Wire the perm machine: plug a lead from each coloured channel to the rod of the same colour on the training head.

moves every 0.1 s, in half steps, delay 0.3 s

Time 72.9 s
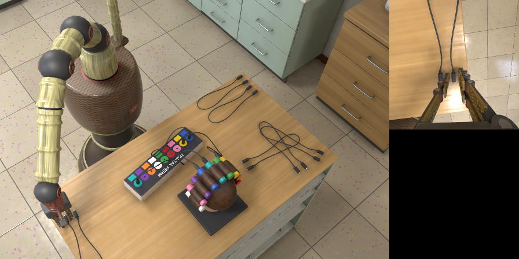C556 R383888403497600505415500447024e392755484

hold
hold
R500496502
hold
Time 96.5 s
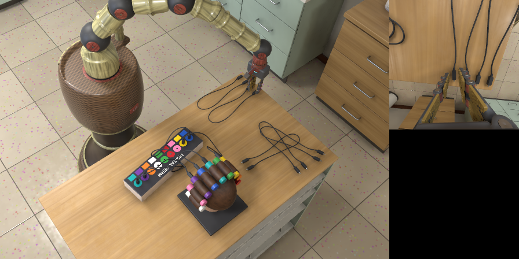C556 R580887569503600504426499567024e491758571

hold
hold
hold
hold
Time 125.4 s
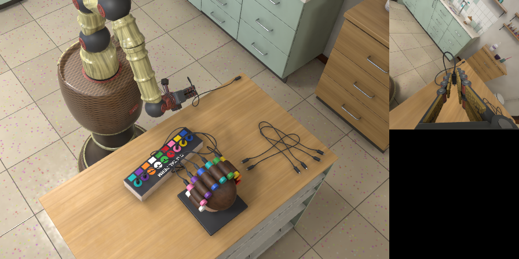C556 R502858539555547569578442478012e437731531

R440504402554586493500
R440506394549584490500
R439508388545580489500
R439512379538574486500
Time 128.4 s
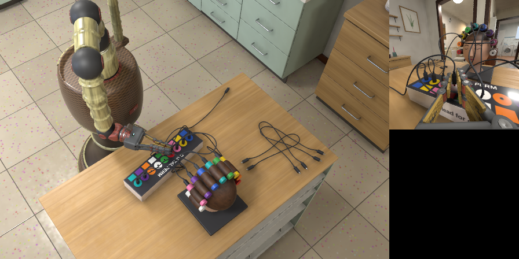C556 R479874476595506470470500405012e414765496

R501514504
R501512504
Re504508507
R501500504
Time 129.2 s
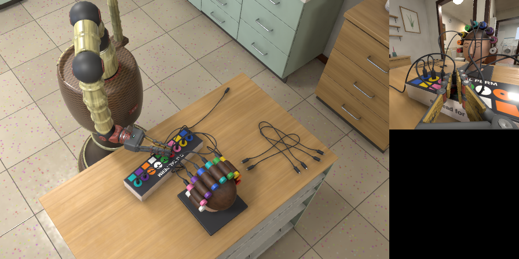C556 R479877476595505470470500405012e414769495

hold
hold
R501498504500500500510
R501498504500500500509
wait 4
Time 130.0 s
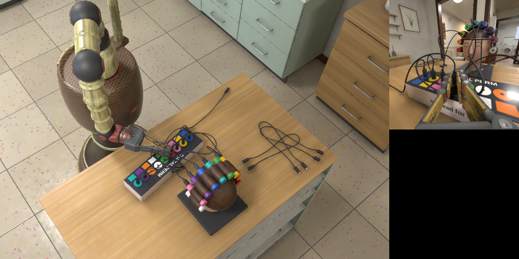C556 R479877476595506469469500405012e414768495

hold
hold
R493494505
R469478516
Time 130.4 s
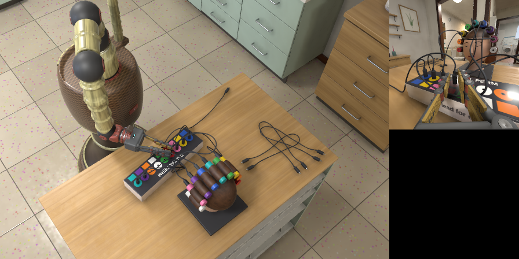C556 R480877476595506469469500405021e414768495

R439458532496498503500
R432432558491494508500
R443416581488490511500
R466408596480480514500
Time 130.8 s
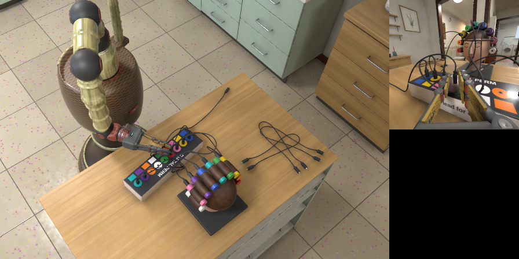C556 R478876477595506470469500405021e412767496

R484410605471468516500
R509424608461452518500
R530442612454438517500
R548458607446426517500
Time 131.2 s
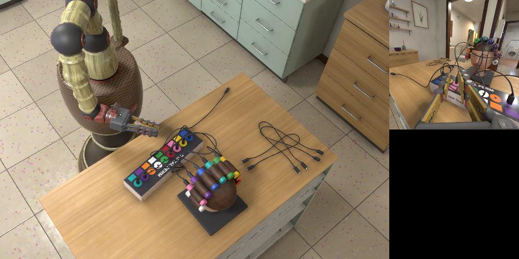C556 R466858494597512477479487403021e399749508

R555470601442418516500
R557480593439414512500
R556486587438412508500
R554488579437412502500
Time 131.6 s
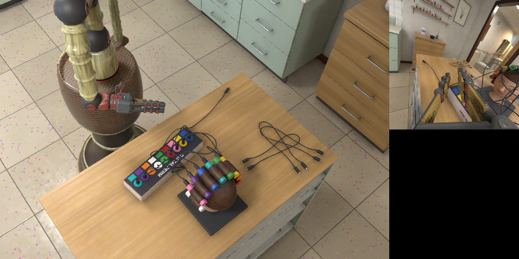C556 R473848516596523513522456413021e403731525

R554490575437410500500
R555494573436410496500
R557496570437410492500
R559496570440410487500
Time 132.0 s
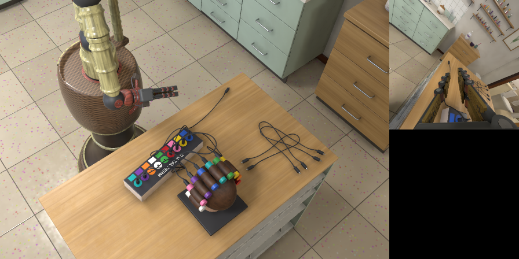C556 R484846533574542552563431465021e414723537

R560496568442410485500
R564498567444410483500
R566500566447410478503
R570502568448412476500
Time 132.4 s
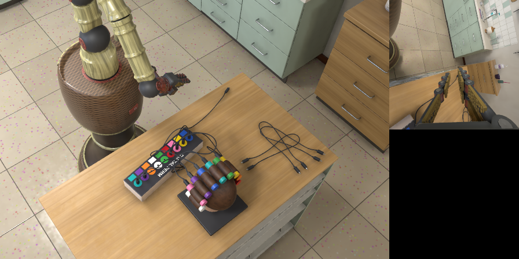C556 R496846547538566565559428538021e423719548

R572506567450412475500
R578510566454414474500
R584516565456414474500
R591528557460418475500
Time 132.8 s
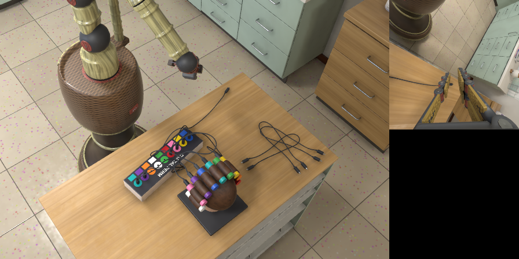C556 R510847560511585551509448585021e432718558

R599540546463424477500
R598564521466430480500
R592586500469438486500
R571608488472446491500
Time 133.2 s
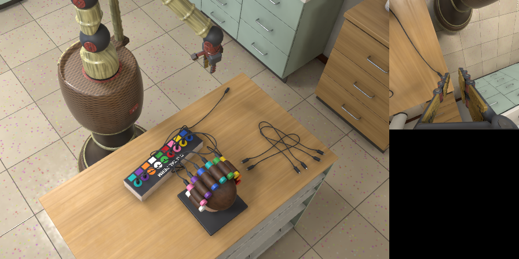C556 R528853572501596527450478584024e443720567

R550614486477454496500
R523596491485470499500
R505566495493486497500
R495532495
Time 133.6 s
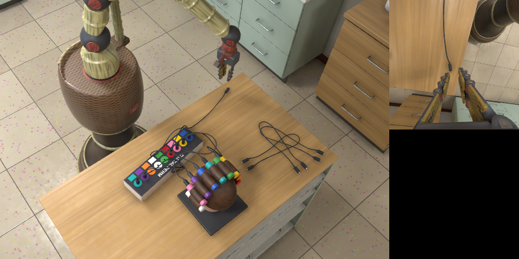C556 R544868573501600508420496560024e462732572

hold
hold
hold
hold
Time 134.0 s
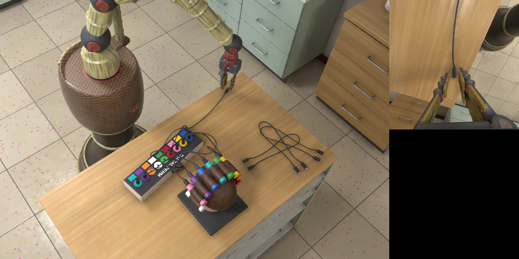C556 R548884572501600502412500548024e471741573

hold
hold
R495496497
R493496497
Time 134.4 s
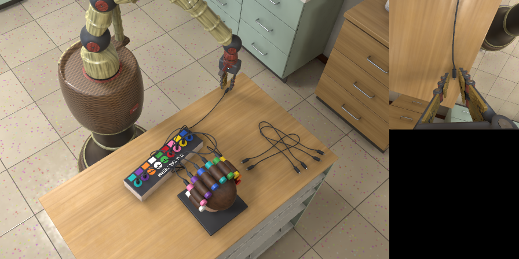C556 R548884572501600502412500548024e471741573

hold
hold
hold
R495514497500506500500
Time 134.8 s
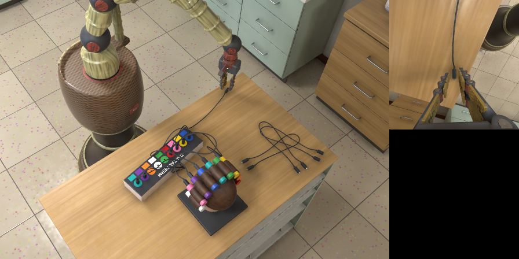C556 R547884572501600502413500549024e471740573

R493528493500510500500
R493534493500508500500
R497522496500504500476
R498514500
R498506500
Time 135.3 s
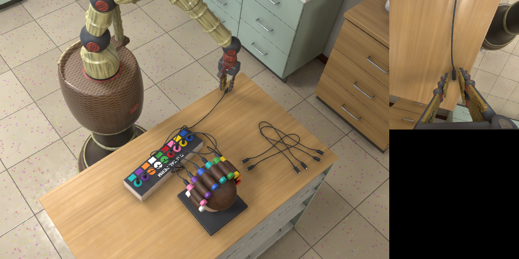C556 R547887571501600502414500552024e472742573

hold
hold
hold
hold
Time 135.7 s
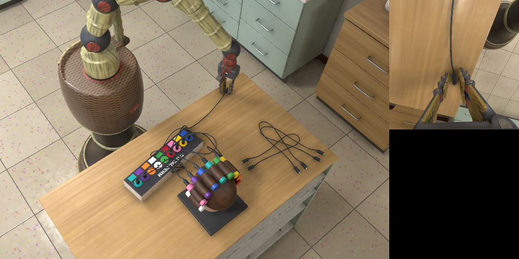C556 R547891571501600502415500553024e474744573

hold
hold
hold
R496466499500500498500
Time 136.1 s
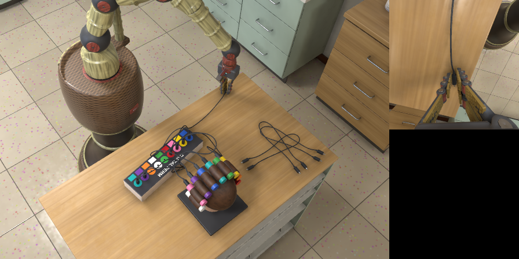C556 R547891571501600502415500553012e474745573

R496432499499500496500
R495392493500500490500
R487372486499502486500
R486358480498504482500
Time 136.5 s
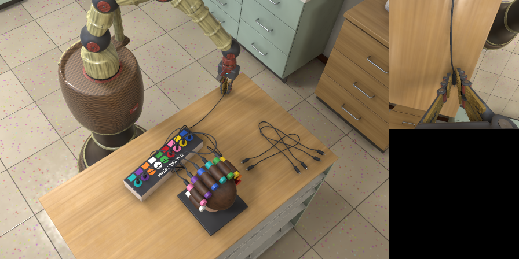C556 R546890571501600502415500553012e473743573

R484358479498504482500
R485358476498506482500
R486360472498506482500
R488362460498510480500
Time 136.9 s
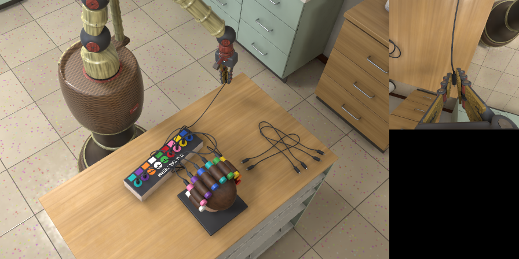C556 R545866569511599501416509554012e457729572

R491366445498514480500
R495374425495522485500
R502384410494530491500
R509402392493540497500
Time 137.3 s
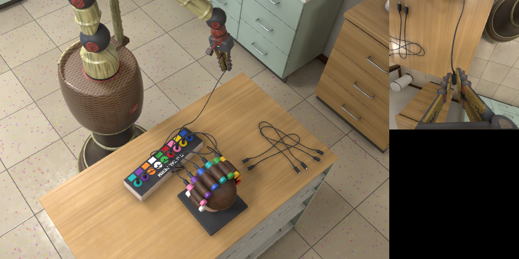C556 R543838563525597499421521558012e436716572

R517418380492548502500
R519434372489556506500
R521446367487560507500
R520458364485564509500
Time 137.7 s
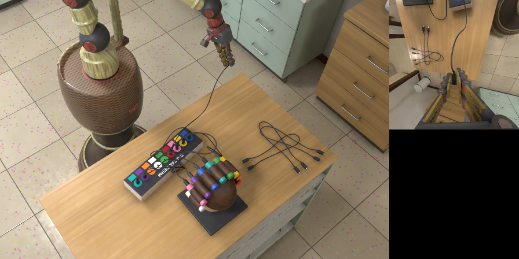C556 R543815546532594490436529571012e425711571

R517472360484566509500
R515492360480568510500
R510512364476568511500
R500542376472568514500
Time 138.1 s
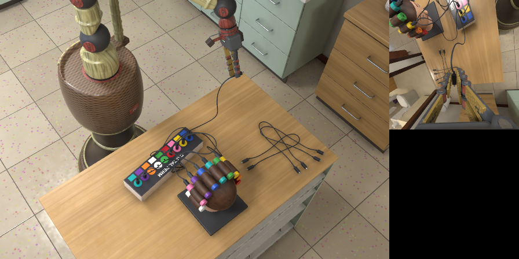C556 R547804520519594474467532589012e435713566

R490570390469566516500
R481598414465562521500
R473612438464556523500
R467624456460550526500
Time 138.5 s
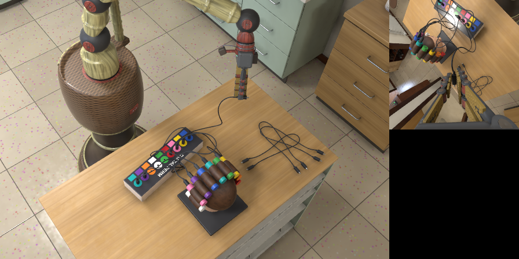C556 R549806493495590457507543590012e455722556

R465626466458544525500
R463628467458538523500
R462624461459534520500
R457614447462532516500
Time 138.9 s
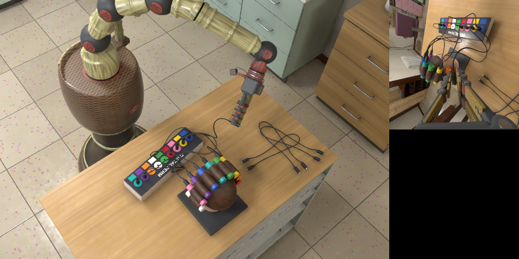C556 R546824479465578447529562573012e477742549

R455600436465528511500
R459568439476518505500
R468538451
R480508473
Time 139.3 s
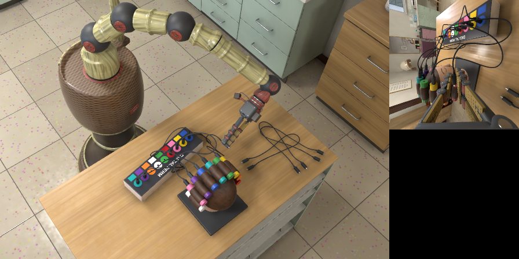C556 R538852470437552442534585539012e492768543

hold
hold
hold
hold
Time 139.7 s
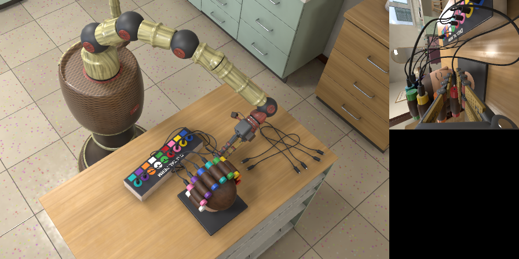C556 R532863460431544442534590527012e494779536

R498498498
R498496498500500500500
R501496496502502502500
R507498493503502504500
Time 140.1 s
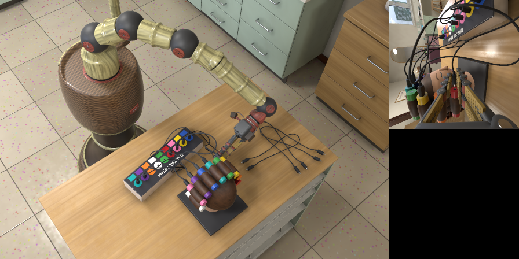C556 R532863460432544442534590528012e494779536

R508500488
R506500489
R506496489
R507496486
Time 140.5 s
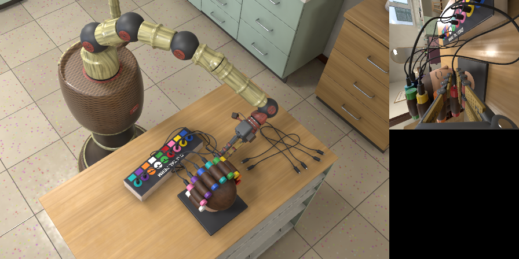C556 R533862459430544443534590528012e495782535

R507498484
R509498484
R507498484
hold
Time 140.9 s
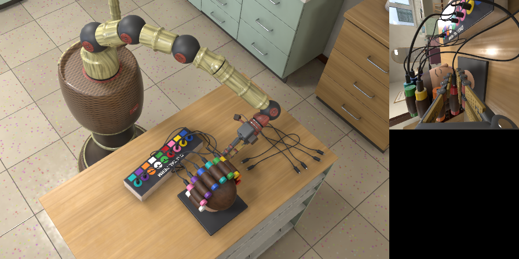C556 R535863458430544444533590528012e497785534

R501498494
R498498498
R496498499
hold
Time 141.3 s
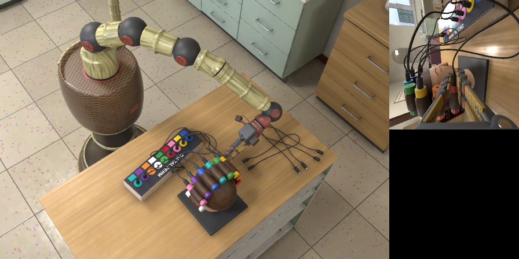C556 R536863457429543444533590528012e497788533

hold
R498498498
R500498498502500500510
R500498498502500500509
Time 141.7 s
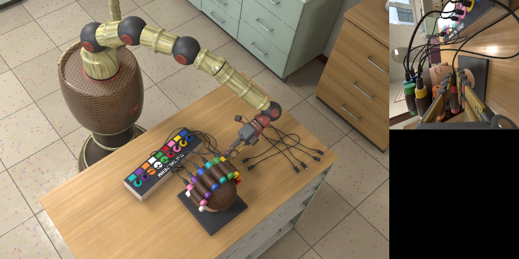C556 R535863457430543443533590528012e497786534

hold
R497498496500498498500
hold
hold
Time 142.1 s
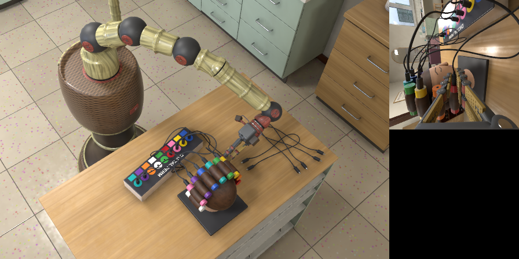C556 R536863457429544444533590529013e497787533

R499492504
R512476528500498500500
R523456555504494497500
R525438556526490485500
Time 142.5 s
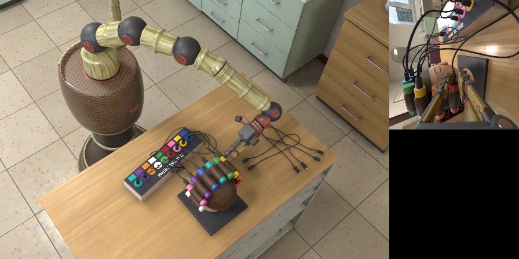C556 R536863456430544444533590529021e497786534

R515432536549486470503
R505436513568482454500
R499452504577478444500
R500458500574476432500
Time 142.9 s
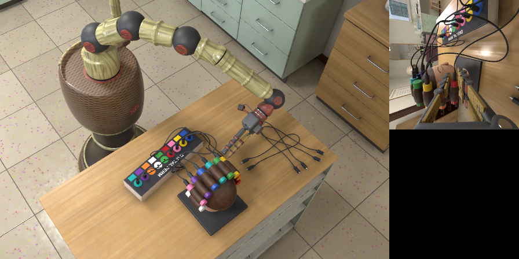C556 R541855465436554445536584540021e496777539

R504458501564476424500
R505468503548482425500
R504486501532490437500
R502500500519496462500
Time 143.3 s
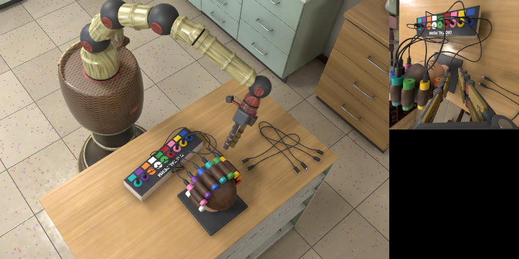C556 R541846467473593475551536578024e477749535

R502502498509498482500
hold
R498500500
hold
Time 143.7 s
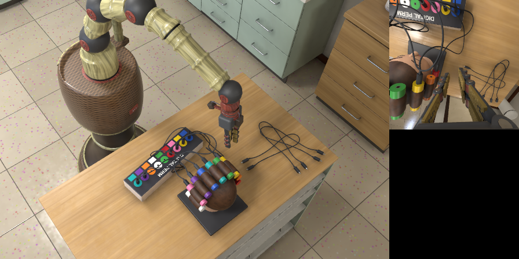C556 R542843467510599493552501585024e458735532

hold
hold
R496496501
R496496501
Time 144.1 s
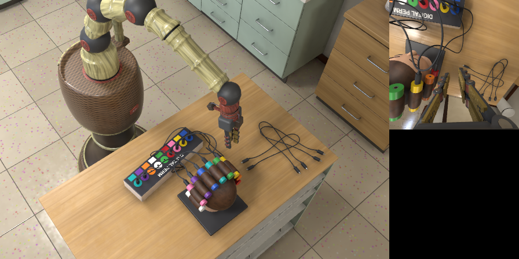C556 R543844467511599494552500585024e457735532

hold
Re518490486
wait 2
R496498501 B501501500
B503507500
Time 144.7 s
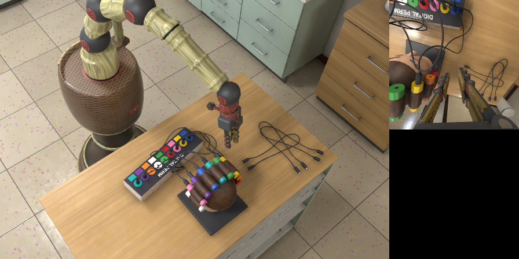C556 R542844467511599494552500585024e457734532

B506516500
Re516498489 B510526500
Re513496491 B513534500
B517543500
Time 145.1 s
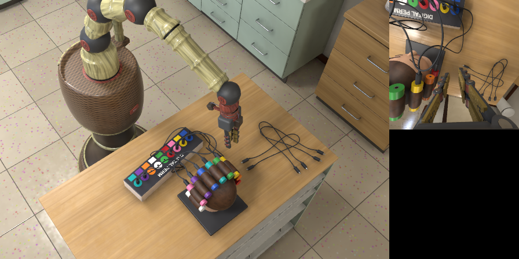C556 R543844467511599494552499585024e458734532

B520551499
B523557499
B524562500
B526566500
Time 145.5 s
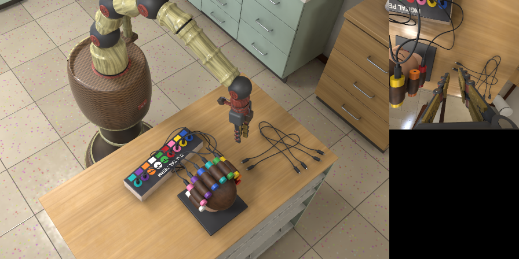C556 R553844474511599494552499585024e471733539

B527568500
B527568500
B526568500
B526566499
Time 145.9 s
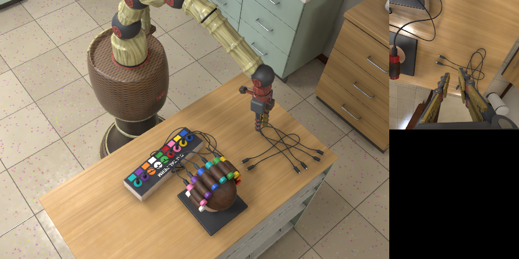C556 R577844490511599494552500585024e493733554

B525562499
B522556500
B519550500
R493496497500500500500 B517542500
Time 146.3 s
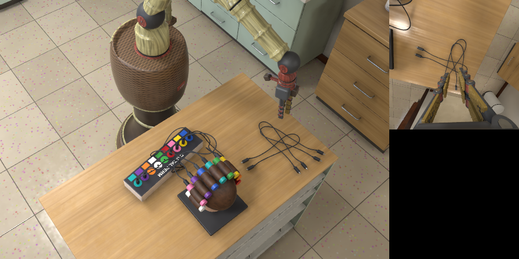C556 R601844506511599494553500585024e517732570

B514534500
B510525500
B506516500
hold
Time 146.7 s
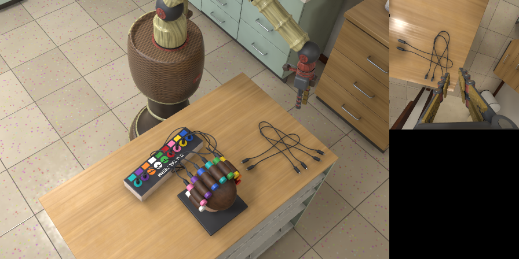C556 R620844518510599493553500585024e535732582

hold
hold
hold
hold
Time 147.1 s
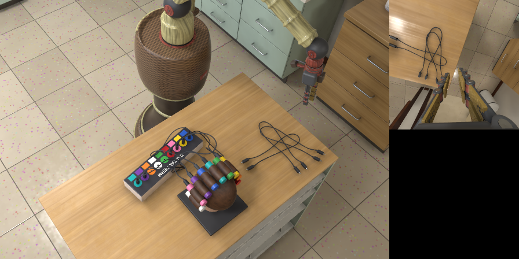C556 R627844522510599493553500585024e542732586

hold
hold
hold
R508516466
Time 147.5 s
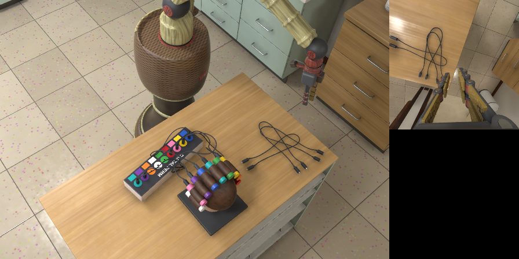C556 R626844522510599494553500585024e542733586

R521538429
R532562396
R538570382
R536572383
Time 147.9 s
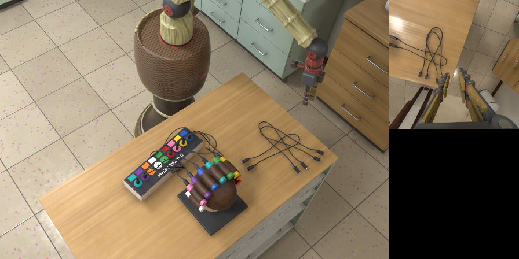C556 R626844522510599493552500585024e543734585

R531570390
R526580405
R523596420
R514596448
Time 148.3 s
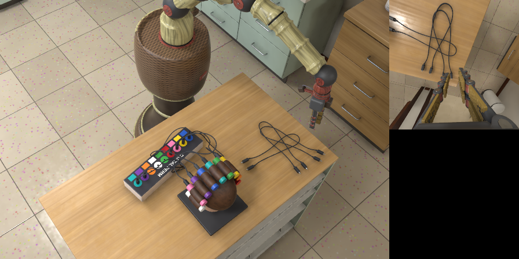C556 R635858498509599495552500585024e554754569

R506578476
R502542498
R499514504
hold
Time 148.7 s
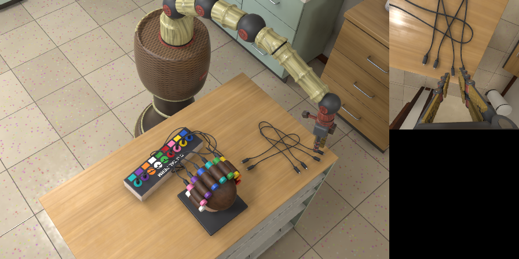C556 R639877481509599495552499585024e560779557

hold
hold
R500518500500498500500
R502534498
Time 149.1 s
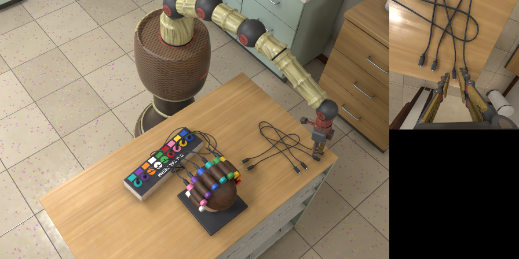C556 R640883480510599494553500585024e561782556

R502540500500498500500
R502524500498498498476
R500510502
R496504503500500500500
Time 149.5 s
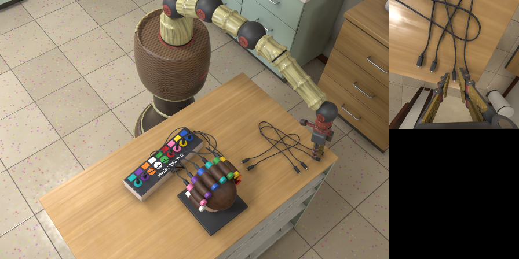C556 R640887480510599494552500586024e561786555

hold
hold
hold
hold
